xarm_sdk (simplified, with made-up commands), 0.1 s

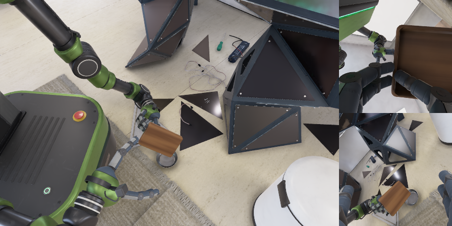R 431 -66 345, 60 67 -43, 40 -72 -57, 126, tips 0 -75 146, 12 74 147, -12 74 147. L 380 178 149, 6 -93 36, 87 -12 -47, 0, tips 0 7 141, 12 -10 144, -12 -9 144. Camera 542 -290 906, -9 59 -81, 99 11 -2
right.set_servo_cartesian([431.3, -66.3, 345.0, -127.3, -44.3, -13.6])
right.set_gripper_position(850)
right.move_thumb(0.0, -74.9, 145.6)
right.move_index(11.5, 73.6, 146.7)
right.move_middle(-11.5, 73.6, 146.7)
left.set_servo_cartesian([379.7, 177.5, 149.2, -52.8, 53.8, -144.5])
left.set_gripper_position(0)
left.move_thumb(0.0, 6.5, 141.1)
left.move_index(11.5, -9.7, 144.1)
left.move_middle(-11.5, -9.2, 144.2)

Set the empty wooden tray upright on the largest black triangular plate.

right.set_servo_cartesian([431.3, -66.5, 345.0, -127.2, -44.3, -13.7])
left.set_servo_cartesian([385.3, 187.4, 157.1, -57.9, 67.9, -153.8])
left.move_thumb(0.0, -14.9, 128.4)
left.move_index(11.5, 11.3, 133.1)
left.move_middle(-11.5, 10.7, 133.2)
